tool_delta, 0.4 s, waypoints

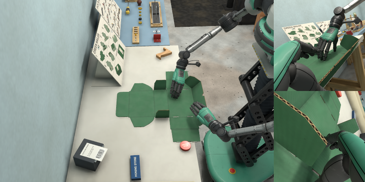R 189 1272 1331, -35 94 -3, 1 -3 -100, 96, tips 13 -14 122, 20 106 124, 4 106 125, -13 107 122, -28 104 102. L 313 1225 1105, -9 67 74, 56 65 -52, 96, tips 15 12 123, 21 -104 125, 4 -106 125, -13 -107 122, -28 -104 102. Base. Camera 2085, -3 69 72, 100 4 0

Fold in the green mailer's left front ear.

R505497511500501500494t507505502i504499501m500500500r500500500l500500500 L496499501500500500500t500500501i500498500m500500500r500500500l500500500
